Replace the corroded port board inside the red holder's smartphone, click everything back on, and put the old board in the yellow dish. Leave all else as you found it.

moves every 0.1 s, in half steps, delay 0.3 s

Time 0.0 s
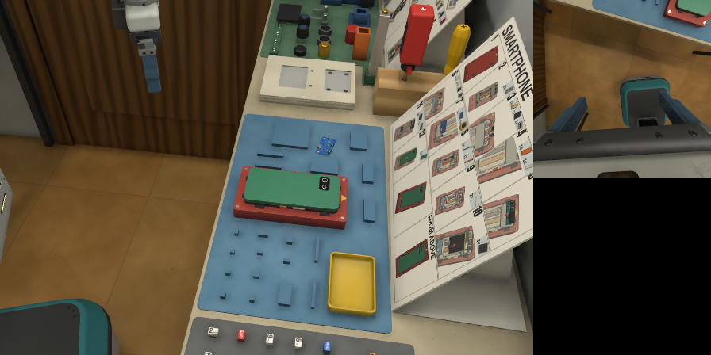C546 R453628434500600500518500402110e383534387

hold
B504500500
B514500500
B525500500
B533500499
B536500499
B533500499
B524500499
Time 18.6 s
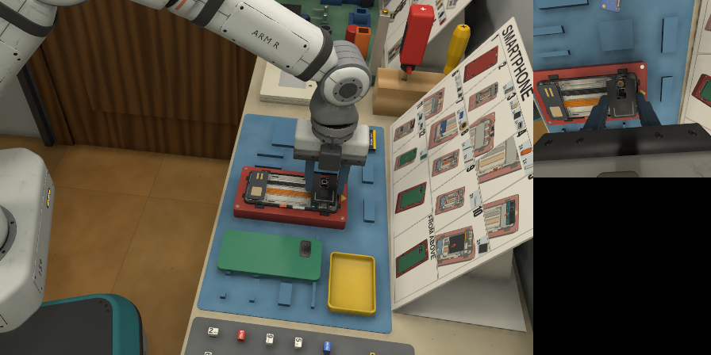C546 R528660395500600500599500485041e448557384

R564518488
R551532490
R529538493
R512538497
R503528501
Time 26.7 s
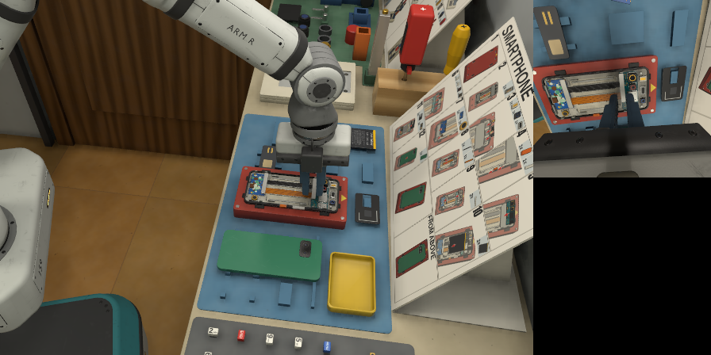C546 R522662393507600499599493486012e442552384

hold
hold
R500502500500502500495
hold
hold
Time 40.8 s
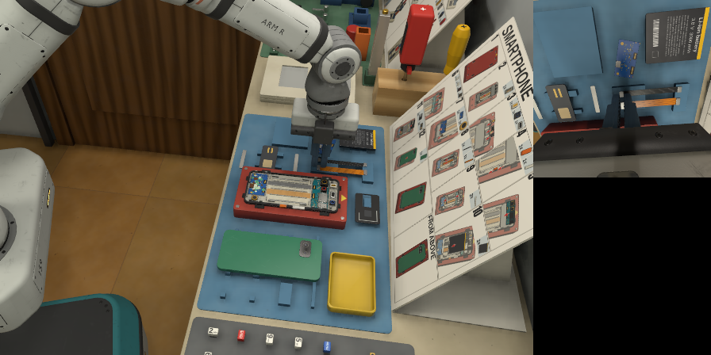C546 R527668418500600500599500485006e451562396

R500502500500500500508
hold
hold
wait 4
R500498500
R500492500
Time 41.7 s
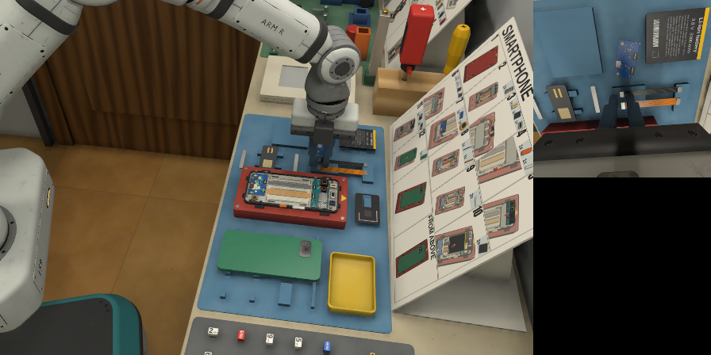C546 R527668418500600500599500485013e451562396

R496478498500508500500
R487460492500522500500
R477458484500540500500
R466470477500558500500
R458482473500568500500
R453488469500570500500
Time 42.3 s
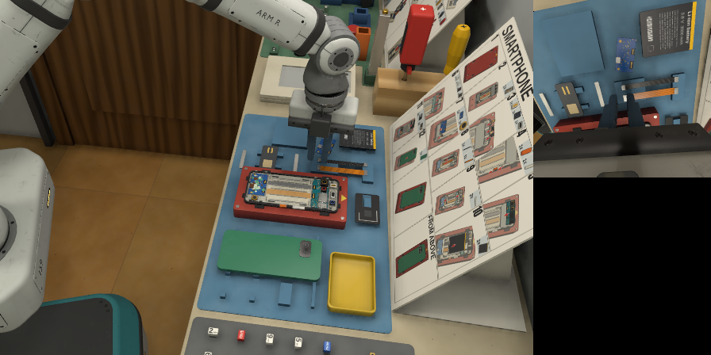C546 R524662416500600500595500469014e447558394

R449492467501570502500
R448496465501570502500
R448498465500572500500
R449500467498572501500
R453502469498568501500
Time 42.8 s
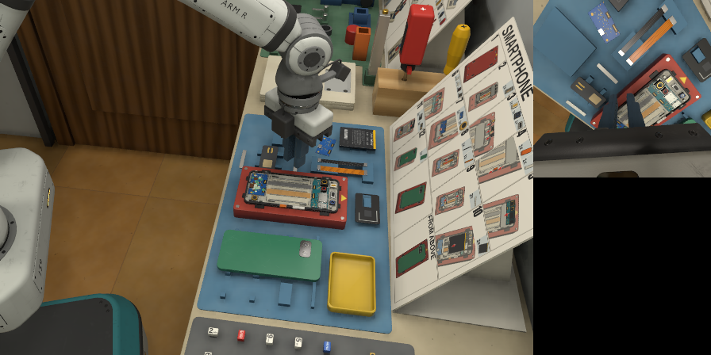C546 R512659408500600500557500418014e437549389

R458506470500566500500
R466508477500558500500
R476512485500546500500
R486514490500528500500
R494514494500512500500
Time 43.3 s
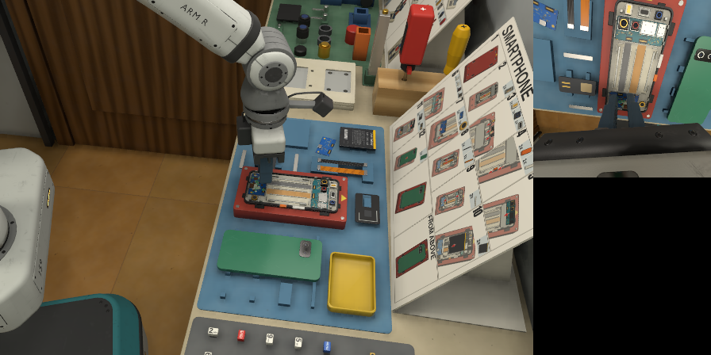C546 R499660400500600500498500400014e429543386

R497512499
R498510501
R500506500
hold
R500500500500500500494
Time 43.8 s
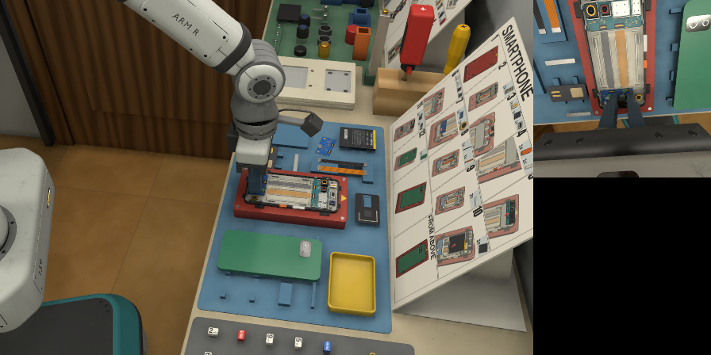C546 R498663399500600500485500401014e430544385

R500500500
hold
R500500500500500500497
R500498500
R500496500
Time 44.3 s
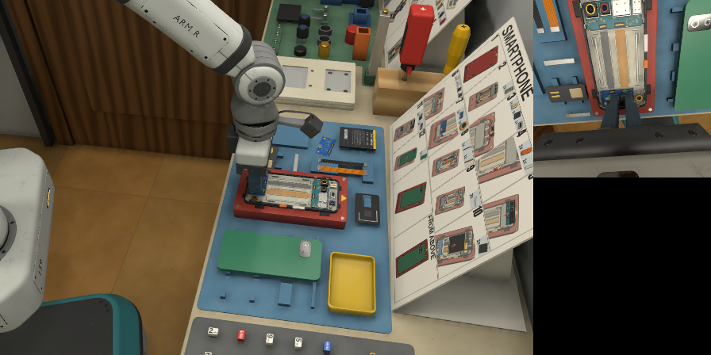C546 R498664399500600500485500401008e430544385

R500490500
R500486500
R500486500
hold
hold
hold
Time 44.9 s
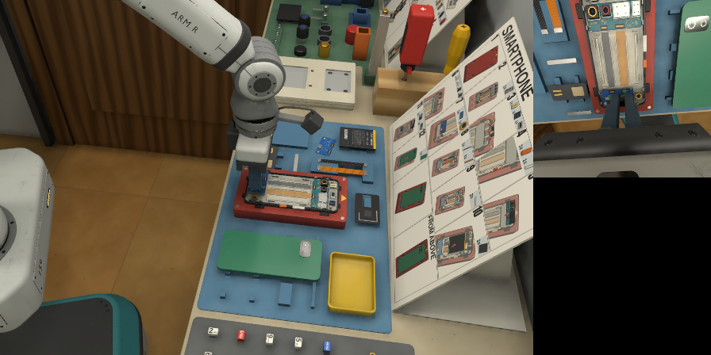C546 R498661399500600500485500401008e428543385

R514490481
R530480458
R544482439
R551490429
R555496424
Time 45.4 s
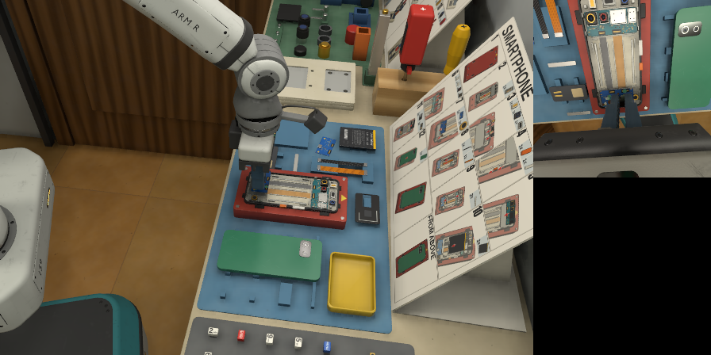C546 R501659395500600500485500401008e429543383

R557498423
R555500424
R557502423
R557504423
R555506424
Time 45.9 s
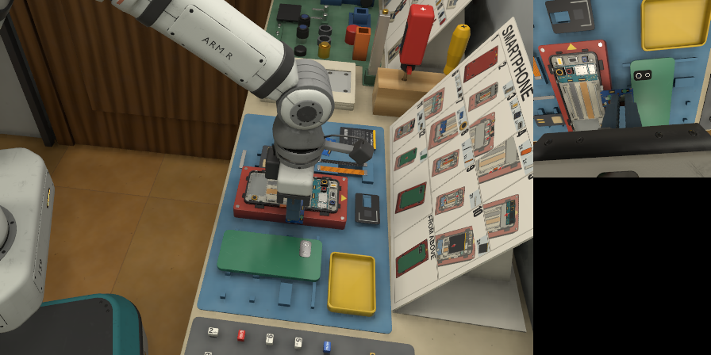C546 R515658375500600500485500401008e438548375

R551512429
R546518436
R534526453
R522532471
R509522489
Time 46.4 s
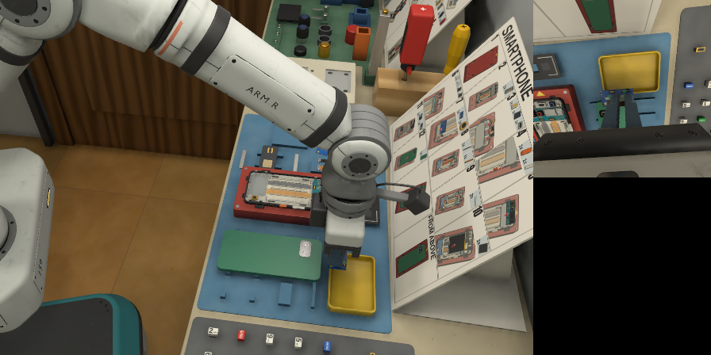C546 R529660356500600500485500401008e449558366

R502508496
hold
hold
R500512500
R500524500
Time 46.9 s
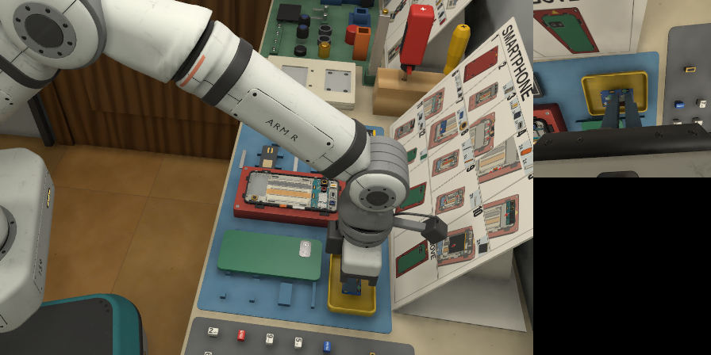C546 R532665352500600500485500401008e452562364

R500524500
R500514500
hold
R500502500500500500506
hold
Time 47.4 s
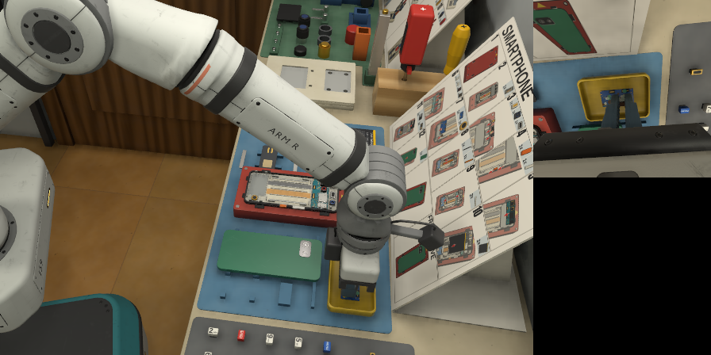C546 R532669352500600500485500401008e454563364

hold
hold
R498500501
R498486501
R501472504
R502466525500502500500
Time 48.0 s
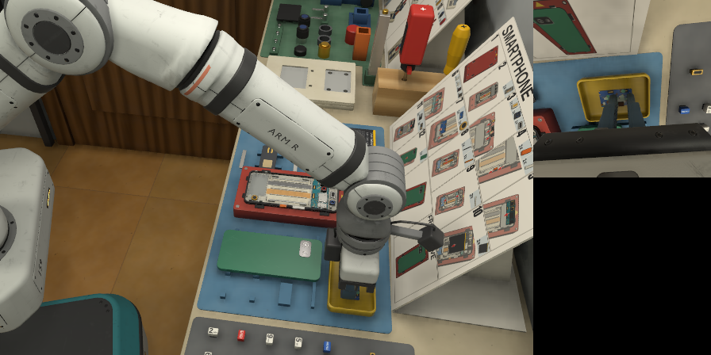C546 R532669352500600500485500401014e454563364

R501470552500506500500
R503478580500508500500
R503486594500510500500
R505494600500510500500
R504496603500508500500
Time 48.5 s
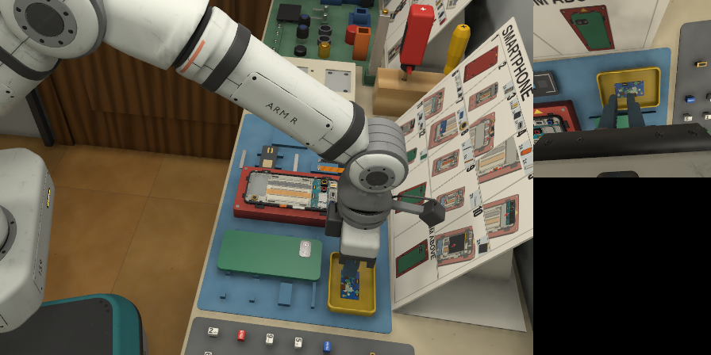C546 R533662362500600500481500402014e451560369

R504498603501508502500
R503498602501508502500
R503500602502508499500
R504500603502508499500
R504502603500508500500
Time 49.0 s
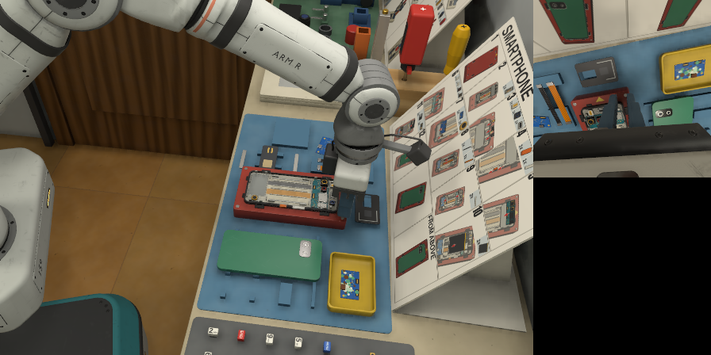C546 R534661389499600499473499404014e452561382

R503504602500508500500
R501506598502510499500
R502508590502510499500
R503518573500508500500
R503522551
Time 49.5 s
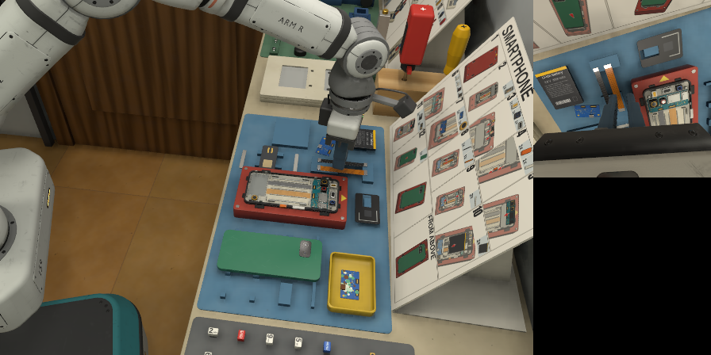C546 R535661417500600500465500406014e454565395

R501516526502502499500
hold
hold
hold
R488504503
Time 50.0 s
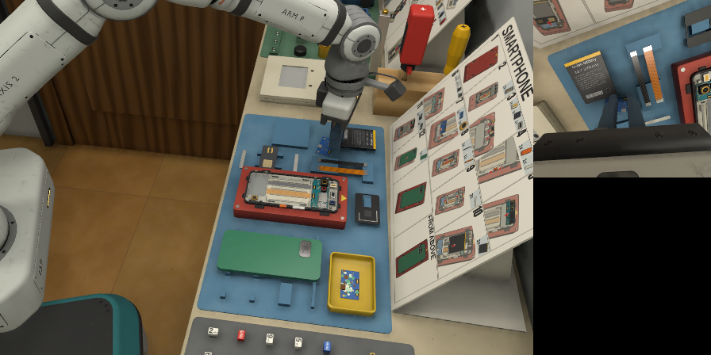C546 R536665429500600500461500408014e455570401

R475508509
R473510511
R481514508
R491514504499500503500
R498510501
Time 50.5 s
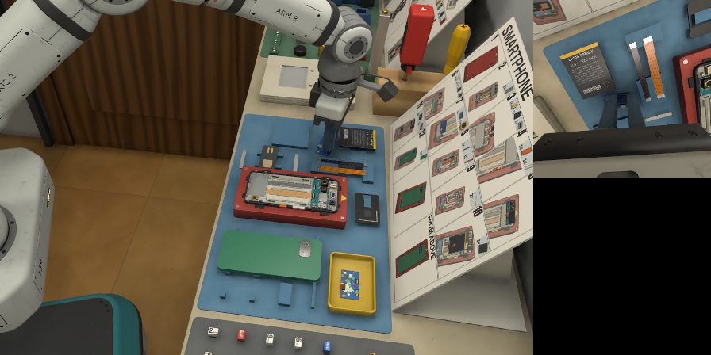C546 R532667430501600500462500408014e453568402

R500508500
R499506498
hold
hold
R500502500500500500493
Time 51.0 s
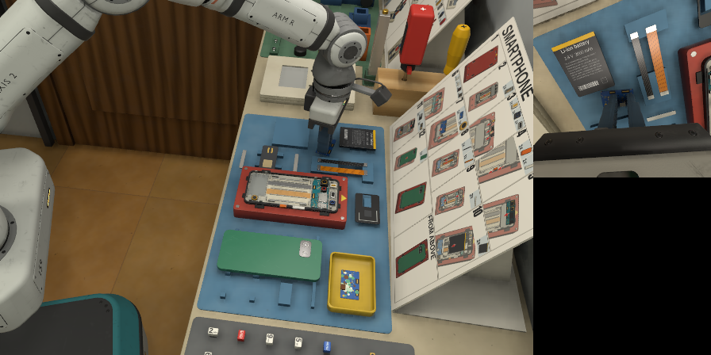C546 R531670431499600500462499408014e454569403

hold
hold
hold
hold
R500498500500500500497
R500496500
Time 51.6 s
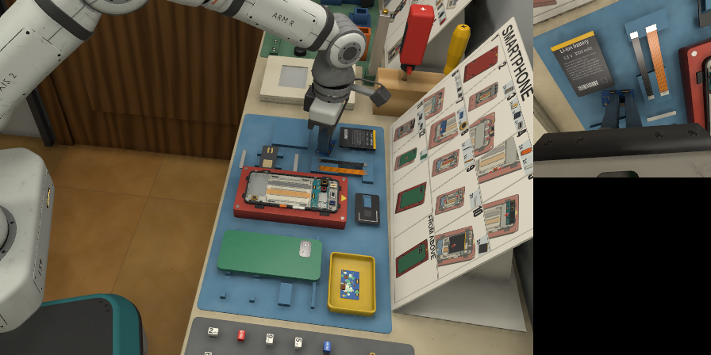C546 R531670431499600500462499408008e454569403

R500490500
R500486500
R500490500
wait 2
R500498500
R499492498
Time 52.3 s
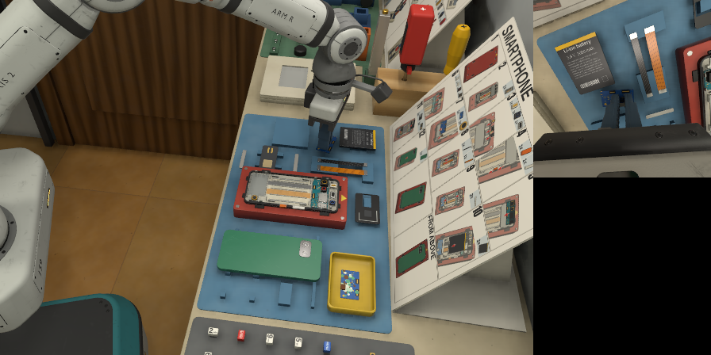C546 R531668431499600500462500408008e453568402

R493472493500498500500
R481456482500494500500
R463456462500490500500
R446470447500486500500
R437482439500486500500
R433490436500486500500
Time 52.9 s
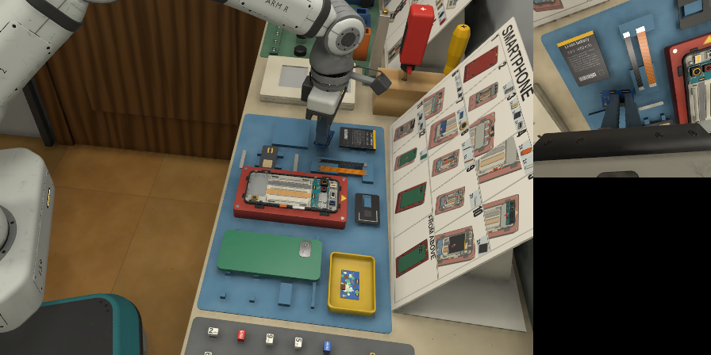C546 R526660426499600500465500406008e448561399

R432496435500486500500
R433498436500486500500
R437502439498486501500
R443506444498486501500
R454512456498488501500
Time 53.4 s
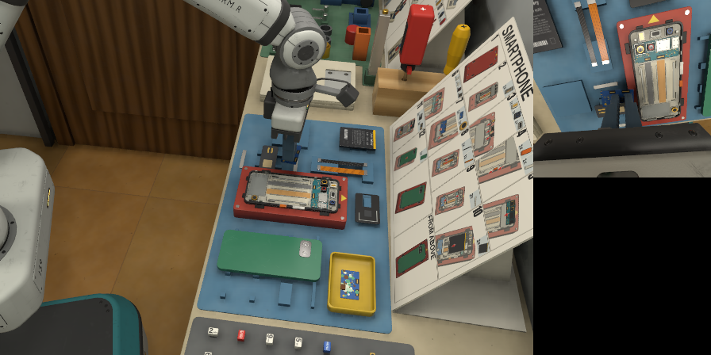C546 R509658409500600500478500402008e435548390

R467518469500492500500
R484518484
R494514494499498503500
R500510500
R500508500
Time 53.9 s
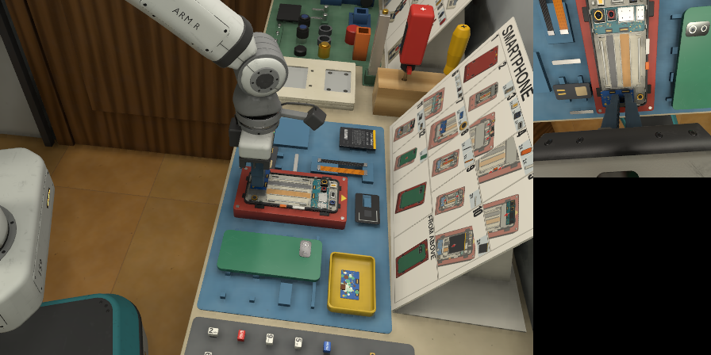C546 R498662399500600500487500401008e429543385

R499504498
hold
R501500502
R501500504
R497502502
hold
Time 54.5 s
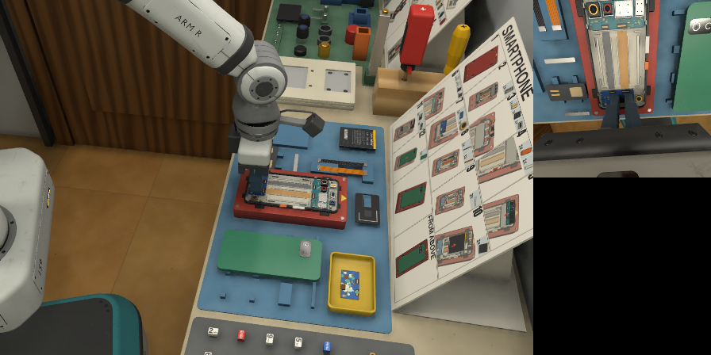C546 R498663399499600500488500401008e430544385

hold
R499500498500500500500
hold
R500500500
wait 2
R500500500500500500506
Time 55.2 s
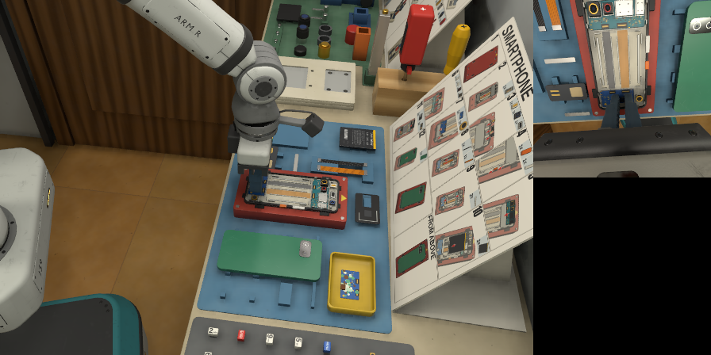C546 R498664399499600500488500401008e430544385

hold
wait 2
R500494500
R500486500
R505480504500490500500
R514478510500472500500
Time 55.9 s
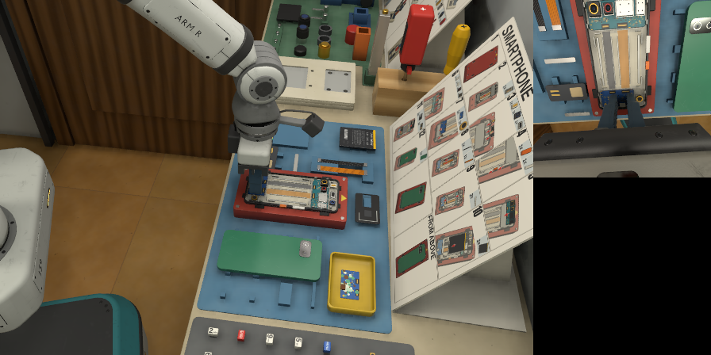C546 R498664399499600500488500401014e430544385

R526484517500454500500
R537490523500440500500
R546494529500432500500
R548498533500430500500
R551500533502430499500
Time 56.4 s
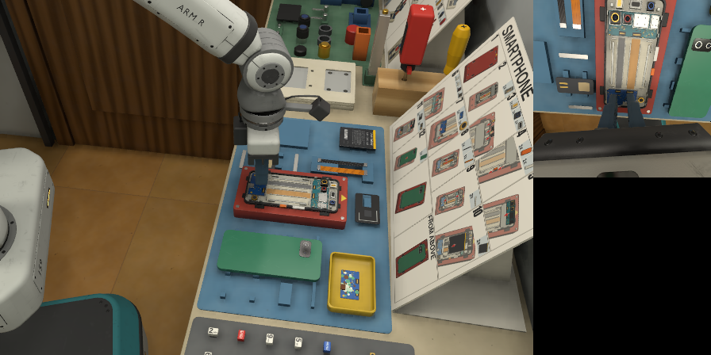C546 R502659402500600500513500401014e431545387

R551500533502432499500
R551502533500432500500
R549506534500430500500
R547512531500432500500
R541516525501434497500
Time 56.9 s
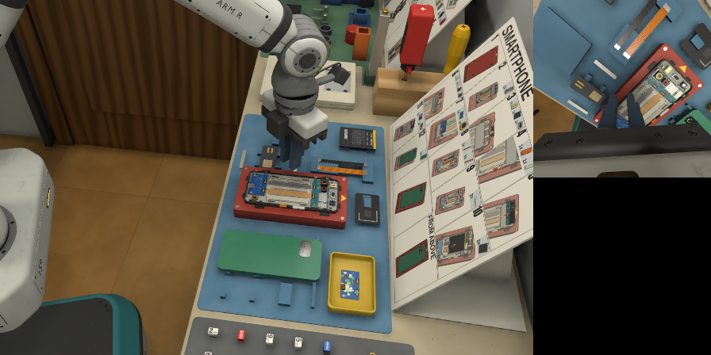C546 R515658410500600500570500429014e441552391

R533522521501444497500
R520532515500462500500
R510530508500478500500
hold
hold
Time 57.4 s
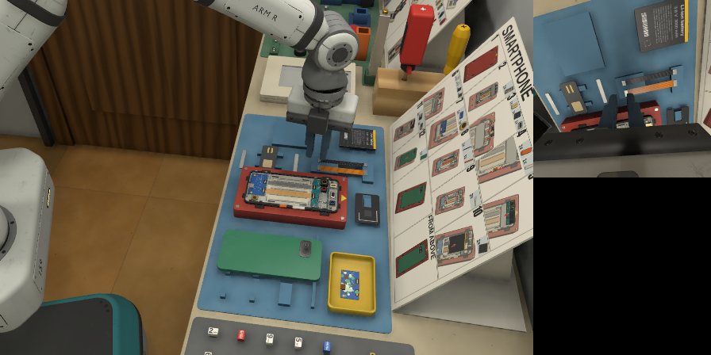C546 R526663418500600500598500479014e449561396

R500498500
hold
R500502500
R500508500
R500512500
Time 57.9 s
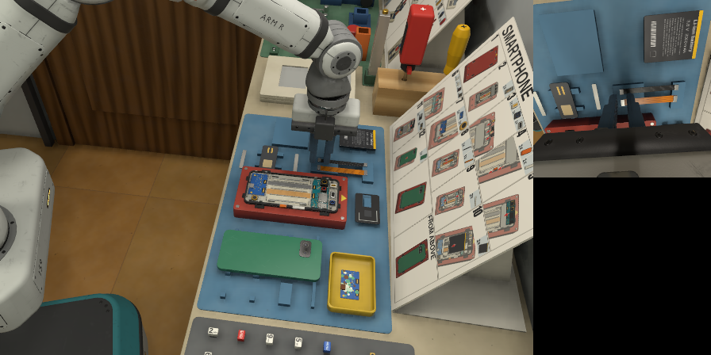C546 R527666418500600500599500485014e450562396

R500512500
R500508500
R500504500
R500502500500500500493
hold
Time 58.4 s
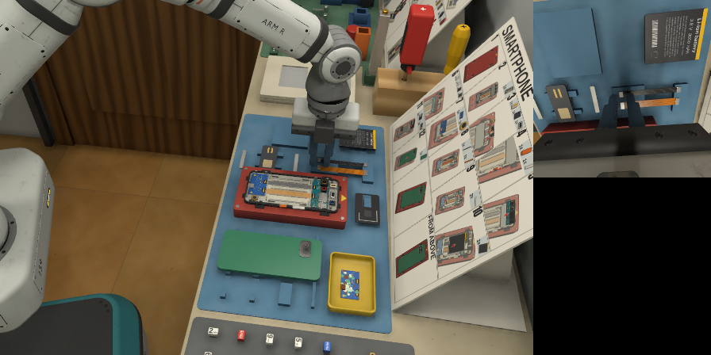C546 R527668418500600500599500485014e451563396

hold
hold
R500502500500500500497
R500500500
R500494500
R500490500500500500507
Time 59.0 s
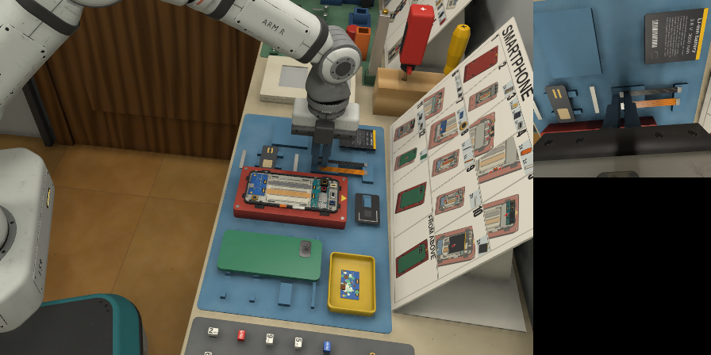C546 R527668418500600500599500485006e451563396

R498486501
R498490501
hold
hold
hold
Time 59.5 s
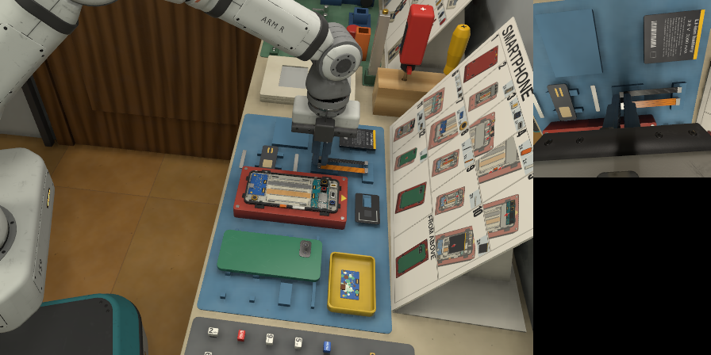C546 R527666418500600500599500485005e450562396

hold
R485476488
R469456475
R443458459
R426480446
R418494442
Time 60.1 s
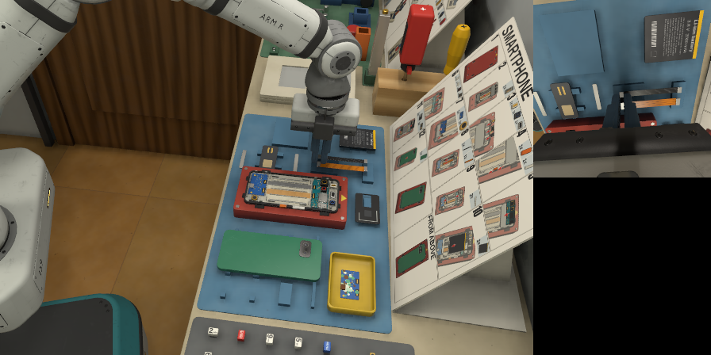C546 R525663417500600500599500485006e446557394

R422500444
R437510456
R456516467
R476514482
R492510496
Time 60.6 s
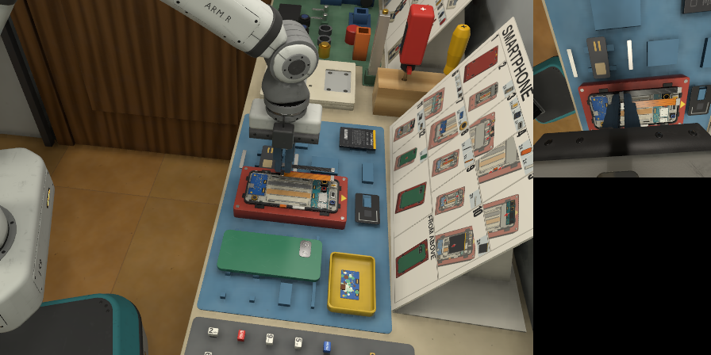C546 R506659403501600500599499485006e432545387

R500508500
R502508499
R500504500
R500502500500500500514
R500500500500500500507
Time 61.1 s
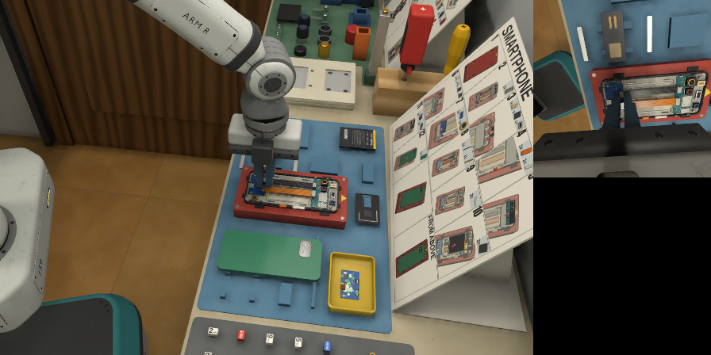C546 R501663400500600500599500485006e432545386

hold
hold
hold
R500496500
R504492499
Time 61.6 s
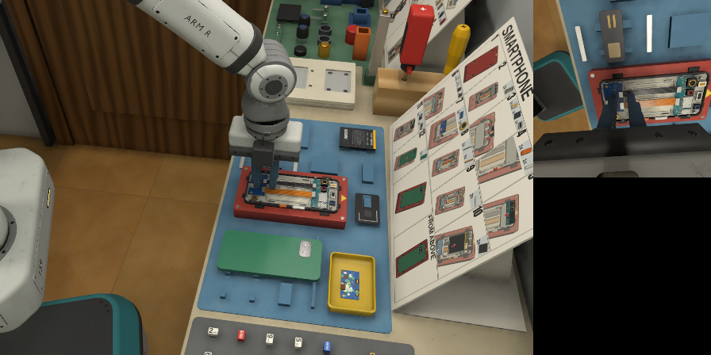C546 R501663400500600500599500485013e432545386

R519494497
R539498493
R548500492
R545502492
R528508495
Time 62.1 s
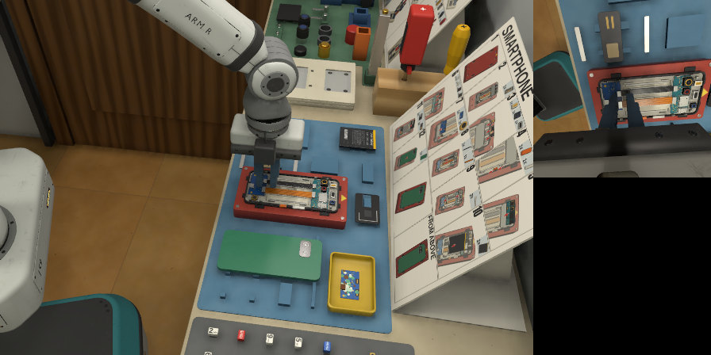C546 R504662399500600500599500485013e434547386

R509514499
R500510500
hold
R498498501
R494490502
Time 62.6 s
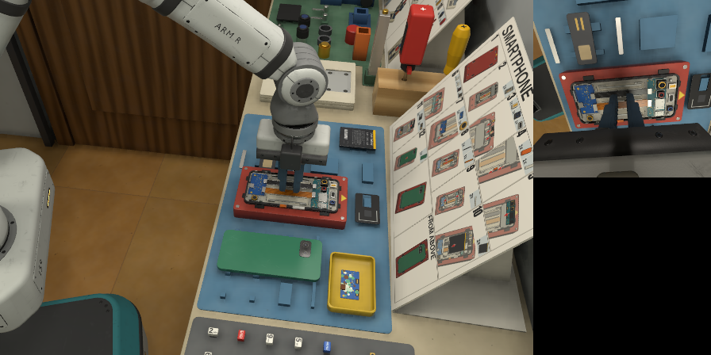C546 R512663398500600500599500485012e439550386

R467488505
R445494508
R458504506
R485512503
R498512501
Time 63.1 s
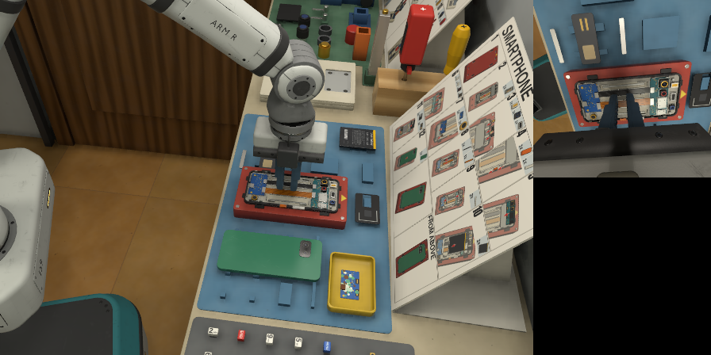C546 R507662399500600500599500485013e434547386

R500504500
R500496500
R500488500
R500488500
hold
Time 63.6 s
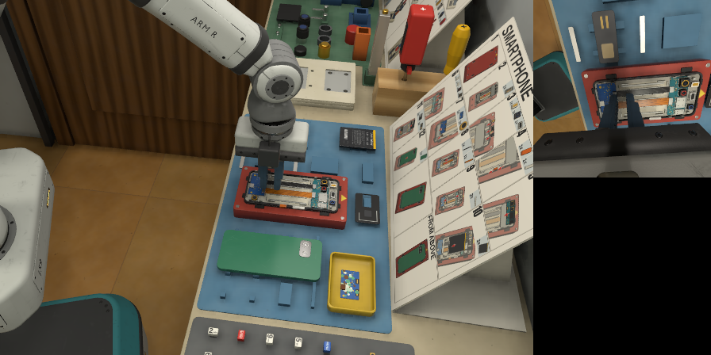C546 R504663399500600500599500485012e433546386

hold
R488490522
R475484546
R464486565
R458498574
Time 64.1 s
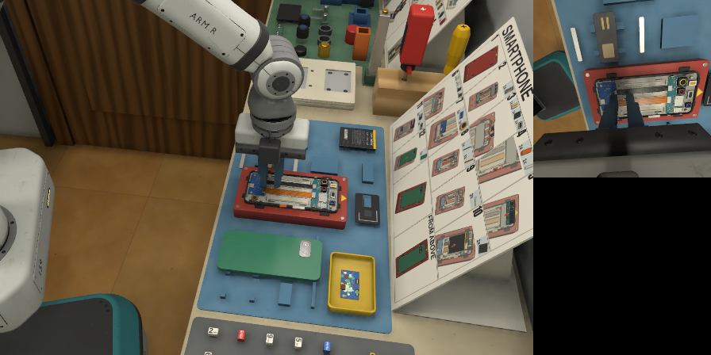C546 R504661400500600500599500485013e432545386

R459512576
R464524568
R476536543
R487540521
R494526506
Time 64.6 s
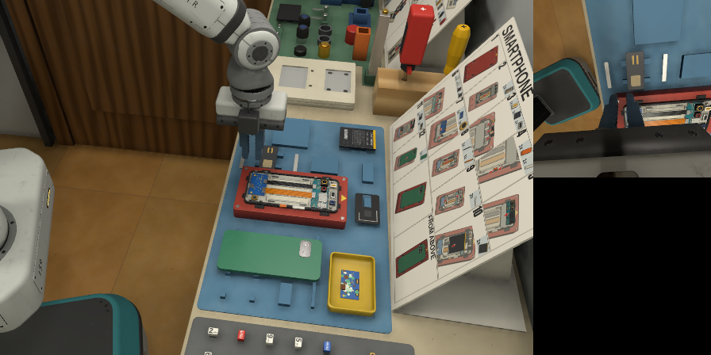C546 R494661418500600500599500485013e427544394

R498510501
R500500500
hold
R500500500
R499504498
